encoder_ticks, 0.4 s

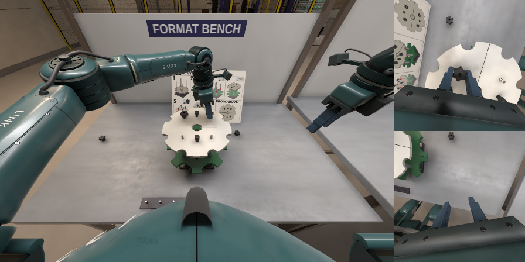R joints 103 78 -79 119 -78 102 19, 372 -331 307, 11 6 -99, 42 -91 -1, 43. L joints 97 3 -97 60 -73 78 -35, 546 -52 215, 1 -21 -98, -100 -1 -1, 28. Torso joints 414. Base. Head 0 45. Camera 111 0 544, 71 0 -71, 0 -100 0
3220,2930,1145,3406,1163,3205,2269,43,3157,2086,941,2726,1212,2933,1650,28,414,0,0,2048,2048,2559

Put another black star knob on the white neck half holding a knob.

3220,2930,1146,3406,1163,3205,2269,43,3154,2088,940,2727,1210,2931,1649,0,414,0,0,2048,2048,2558
